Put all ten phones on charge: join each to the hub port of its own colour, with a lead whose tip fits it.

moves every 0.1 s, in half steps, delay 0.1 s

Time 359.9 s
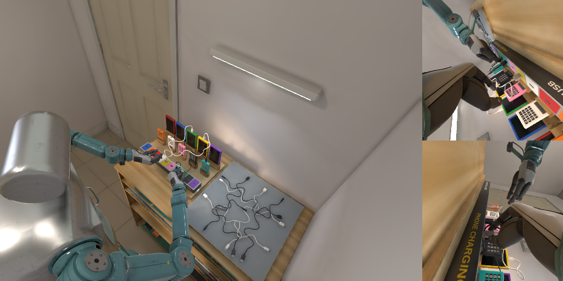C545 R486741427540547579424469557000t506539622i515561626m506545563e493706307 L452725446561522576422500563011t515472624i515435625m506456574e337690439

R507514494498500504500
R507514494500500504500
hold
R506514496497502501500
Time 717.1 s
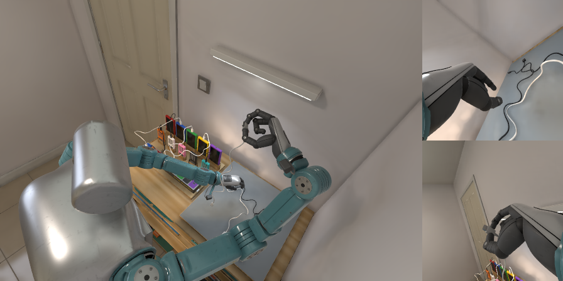C545 R534597367414527544529455584004t518533607i521558608m507545563e545664315 L556732404549585521414550500011t515471624i516435625m506456574e445700417

L429454495532516491500
Ri502490494 L431456496532516491500
L436460498529514492500
L447466498525512493500
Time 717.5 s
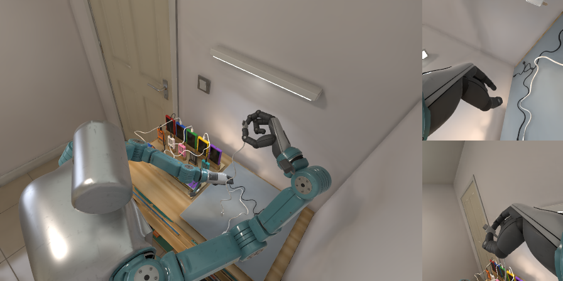C545 R534597367414527544529454584004t520533607i518558608m507545563e545664315 L542722403557575533418553522011t515471624i516435625m506456574e432700427

L462476498517508494500
L479488498510504497500
L494496500504502500500
hold
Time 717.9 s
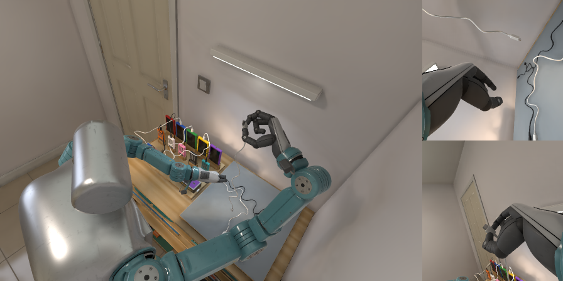C545 R534597367414527544529455584004t520533607i518558608m507545563e545664315 L535717403562569538421553532011t515471624i516435625m506456574e424699432

hold
L500500500
hold
Lt500498500i500502500
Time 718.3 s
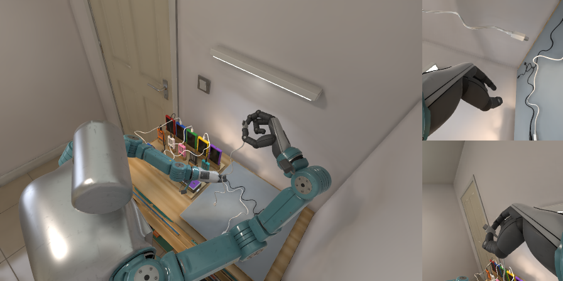C545 R534597367414527544529455584004t520533607i518558608m507545563e545664315 L535717403562569538421553532011t515471624i516435625m506456574e424698432

L498500499t500496500i500505500
L496500498503502499500
L493500497507504499500t500497500i500505500
L489502495507504499500t500497500i500505500
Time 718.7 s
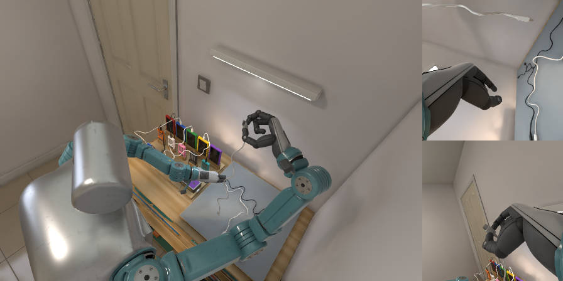C545 R534597367414527544529455584004t520533607i518558608m507545563e545664315 L534717403562568539422553533005t515468624i516439625m506456574e424698432

L485502494510504497500
Rt499508496 L481502492512506498500t500497501
L479502489514508497500t500497501i500501500
L475502488517508496500t500499499i500504499
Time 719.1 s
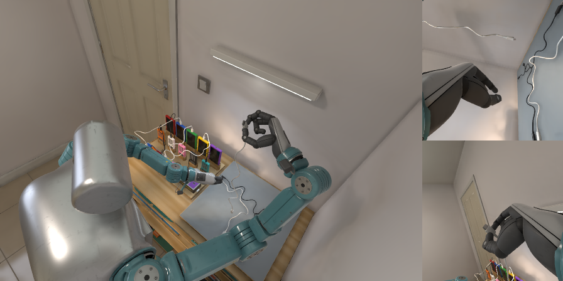C545 R534597367414527544529455584004t520533607i518558608m507545563e545664315 L531717402565564541424551540000t515465625i516443626m506456574e421699433

L471502486519510495500t501490496i502511496m500500498
L467502486522510494500t500499500i500499500m500500501
L463504485525512493500i499496501m500500501
R497502501 L461504484525514493500m500500501
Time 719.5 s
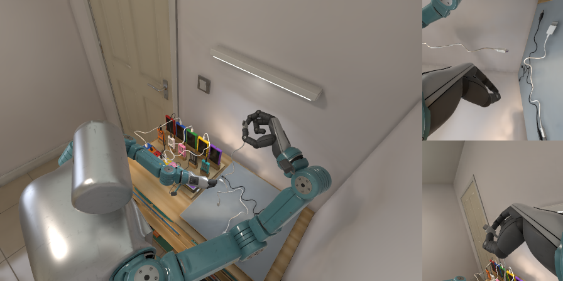C545 R534597367414527544529455584004t519533607i518558608m507545563e545664315 L525717399571554545430547553000t515461624i517447625m506456574e416700434

R494504504500498500500 L458506481527514492500
R489508506500496500500e502508496 L457508478530514491500
R483514510500494500500e504512491 L456510476532516491500
R479518513500492500500e499516497 L459512475532516491500
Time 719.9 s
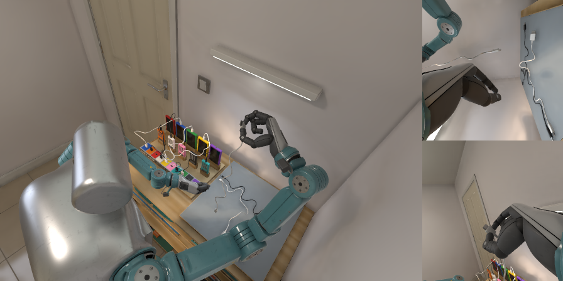C545 R532598367413527542527455585004t519533607i518558608m507545563e545665315 L516718395579540547439538569000t515463625i516444625m506456574e408701434

R474520515500490500500e493518508 L461512473532516491500
R471522518500488500500e491522505 L460514475531514493500
R469522518500488500500e496518498 L464514477529514492500
R469524518500488500500e496518500 L469514476526514493500
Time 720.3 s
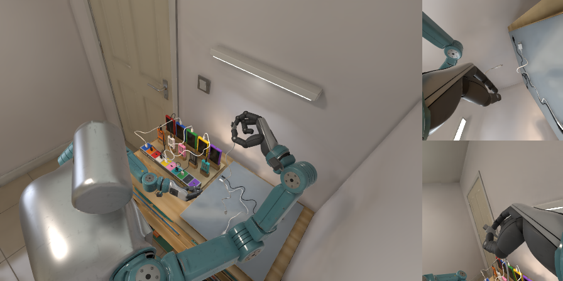C545 R526603371410527534519455587004t519533607i518558608m507545563e544669315 L507720388587522545451522584000t515463625i516444625m506456574e399701434

R469524518500488500500e496518500 L472514480522512494500
R468524520500488500500e496516498 L475514481520510493500
R468524520500490500500e495516502 L479512483519508495500
R469524518500490500500t498508495e495516502 L483512482517508496500
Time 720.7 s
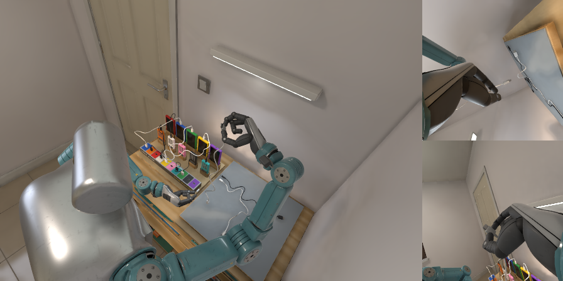C545 R520608374408527527513455588004t519533607i518558608m507545563e544672315 L502722384590512541458511590000t515463625i516444625m506456574e396702433

R471524518500488500500e496512498 L485512483514508497500
R474522517500488500500e495512502 L488512487512506496500
R475518514500490500500e494510504 L491508490510504497500
R478516513500492500500e497508503 L493508491507504499500
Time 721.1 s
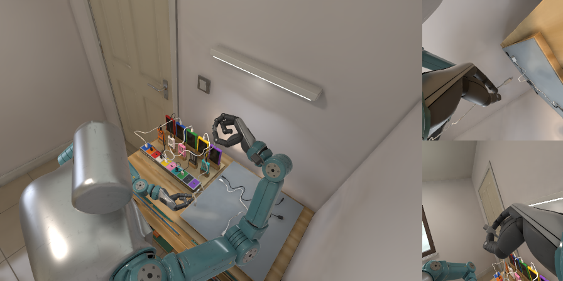C545 R513613378406527520505454589004t518533606i518558608m507545563e543675315 L499724381593506538462503593000t515463625i516444625m506456574e394702433

R485510509e500504496 L497504492505504498500
R493508506500498500500e502502494 L498504495
Re502500494
L498502499502500501500
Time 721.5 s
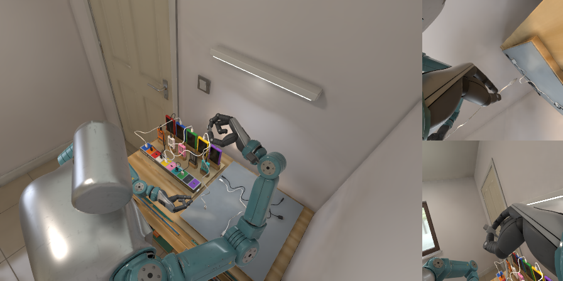C545 R510615379405527517502454589004t518533606i518558608m507545563e543676315 L498725380593504536464501593000t515463625i516444625m506456574e393703432

R500500500 L500500500
L500500500500500500500
hold
hold
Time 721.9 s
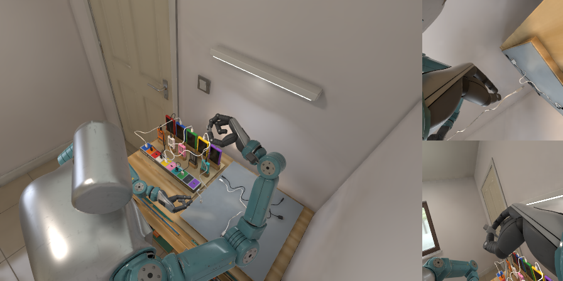C545 R510615379405527517503454589004t518533606i518558608m507545563e543676315 L498725380593504536464500593000t515463625i516444625m506456574e394702432

hold
hold
R500498500
R498498499
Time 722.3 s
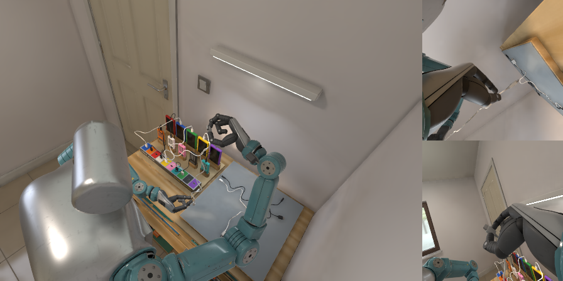C545 R510615379405527517503454589004t518533606i518558608m507545563e543676315 L498725380593504536464500593000t515463625i516444625m506456574e393703432

hold
hold
hold
hold
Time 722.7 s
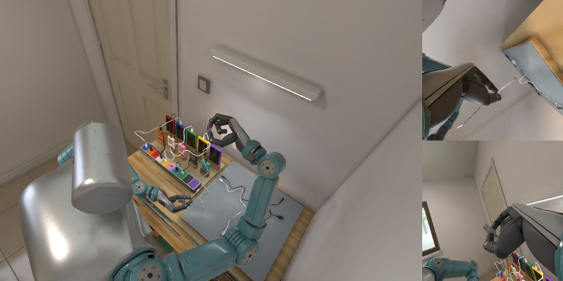C545 R510615379405527517503454589004t518533606i518558608m507545563e543676315 L498725380593504536464500593000t515463625i516444625m506456574e393703432

hold
hold
hold
hold
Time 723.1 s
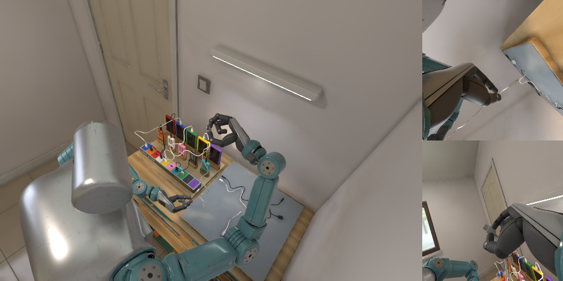C545 R510615379405527517503454589004t518533606i518558608m507545563e543676315 L498725380593504536464500593000t515463625i516444625m506456574e393703432

hold
hold
hold
hold
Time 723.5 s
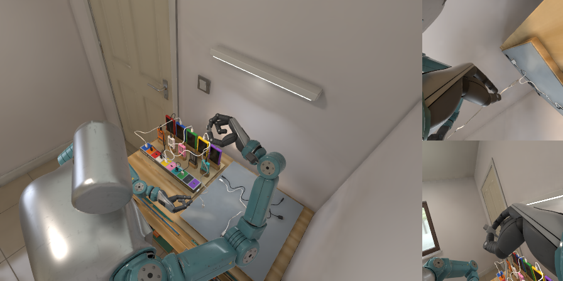C545 R510615379405527517503454589004t518533606i518558608m507545563e543676315 L498725380593504536464500593000t515463625i516444625m506456574e393703432

hold
hold
hold
hold
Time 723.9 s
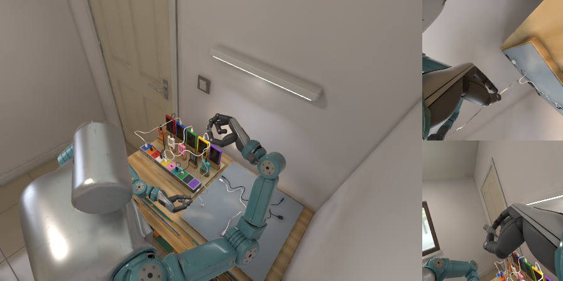C545 R510615379405527517503454589004t518533606i518558608m507545563e543676315 L498725380593504536464500593000t515463625i516444625m506456574e393703432

hold
hold
hold
hold
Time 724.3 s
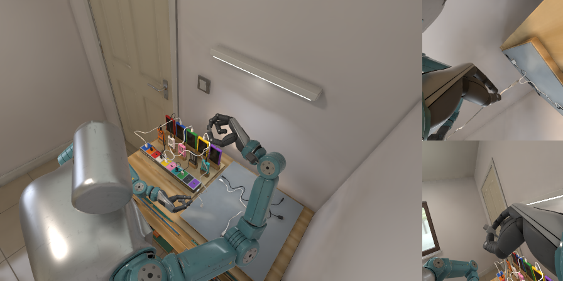C545 R510615379405527517503454589004t518533606i518558608m507545563e543676315 L498725380593504536464500593000t515463625i516444625m506456574e393703432

hold
hold
hold
hold
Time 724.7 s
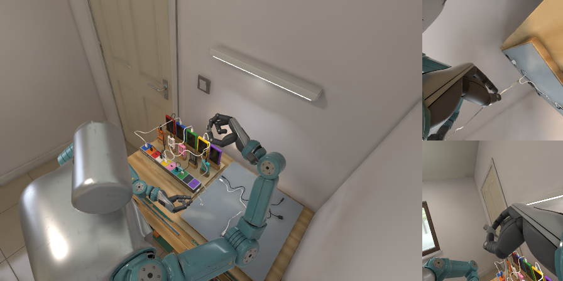C545 R510615379405527517503454589004t518533606i518558608m507545563e543676315 L498725380593504536464500593000t515463625i516444625m506456574e393703432

hold
hold
hold
hold
R500504500 L502500501498500504500t500505500i499494500
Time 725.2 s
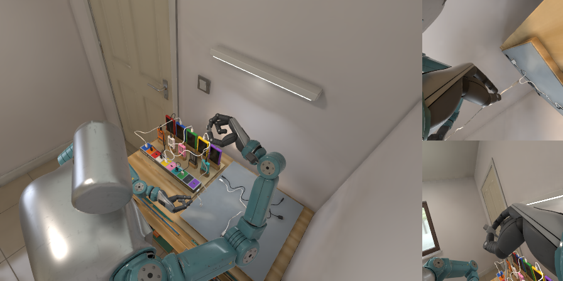C545 R510615379405527517503454589004t518533606i518558608m507545563e543676315 L498725380593504536464500593000t515463625i516444625m506456574e393703432

R499508502 L504502500497502507500t500511500i499489500
R499516502 L507504499497504514500t500516500i499484500
R499522502 L509504499496504520500t500518500i500482500
R499528502 L512506498494506526500t500513500
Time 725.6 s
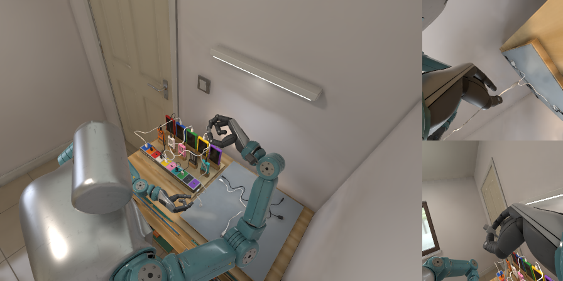C545 R510616380405527517503454589004t518533606i518558608m507545563e542677315 L499726380593510534465500594012t515472625i515434625m506456574e395701434

R499530502 L514508497492508529500t500508500i500493500
R501528503 L514510497491508533500
R501524503 L514510497490508535500
R499518502 L516510498490508535500i500499500
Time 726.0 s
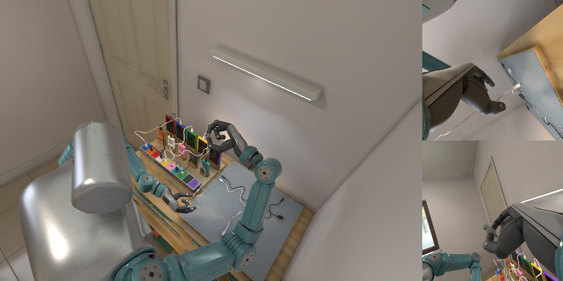C545 R510622380405527517503454589004t518533606i518558608m507545563e541682313 L502728379591530529470498596031t515485625i515422625m506456574e404693439

R500514500 L516510498491508533500
R500512500 L516510498491508533500
R500512500 L516512498490508535500
R500512500 L516512498490508535500
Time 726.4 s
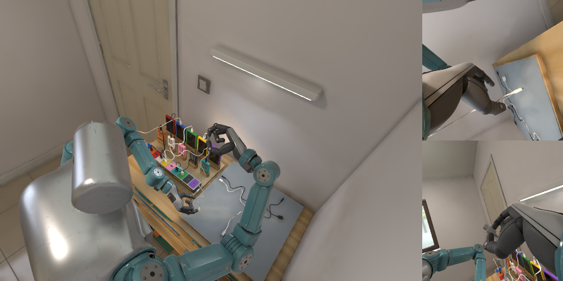C545 R510626380405527517503454589004t518533606i518558608m507545563e540684313 L505731378582553521477498597033t515486625i515421625m506456574e417681444

R500512500 L516510498491506533500
R500510500 L516508498492506529500
R500508500 L513506499495506524500
Rt498508495i502489494 L509506499495504517500
